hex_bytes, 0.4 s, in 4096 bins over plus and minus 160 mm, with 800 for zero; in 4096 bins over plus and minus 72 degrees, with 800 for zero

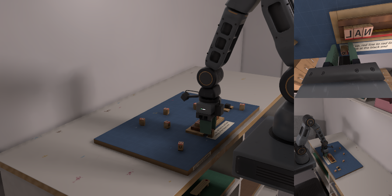R 199 496 1069, -1 100 0, 53 0 85, 30. Base. Camera 546, -1 33 94, 100 3 0

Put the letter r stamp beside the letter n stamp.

7FF800849800800800AEF800800800
